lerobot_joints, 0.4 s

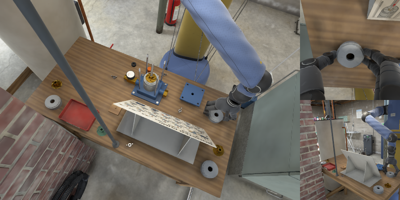R joints 83 1 -118 72 -61 2 -97, 787 123 25, 0 0 -100, -18 -98 0, 71, tips 0 -48 176, 15 46 177, -15 46 178. Torso joints 872. Base. Camera 1193 -204 900, -42 -4 -91, -23 97 6
{"j1.pos": 83.1, "j2.pos": 1.4, "j3.pos": -118.3, "j4.pos": 71.8, "j5.pos": -60.9, "j6.pos": 1.8, "j7.pos": -96.9, "grip.pos": 47, "thumb_x.pos": 0.0, "thumb_y.pos": -47.6, "thumb_z.pos": 176.3, "index_x.pos": 15.2, "index_y.pos": 45.8, "index_z.pos": 177.5, "middle_x.pos": -15.2, "middle_y.pos": 46.2, "middle_z.pos": 177.6, "t1.pos": 872.3, "forward.pos": 0.0, "left.pos": 0.0, "turn_left.pos": 0.0}

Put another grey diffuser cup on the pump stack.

{"j1.pos": 83.7, "j2.pos": 1.4, "j3.pos": -118.8, "j4.pos": 72.3, "j5.pos": -60.6, "j6.pos": 2.2, "j7.pos": -96.4, "grip.pos": 36, "thumb_x.pos": 0.0, "thumb_y.pos": -24.8, "thumb_z.pos": 172.0, "index_x.pos": 15.2, "index_y.pos": 27.8, "index_z.pos": 174.4, "middle_x.pos": -15.2, "middle_y.pos": 27.2, "middle_z.pos": 173.5, "t1.pos": 874.7, "forward.pos": 0.1, "left.pos": 0.0, "turn_left.pos": 0.0}
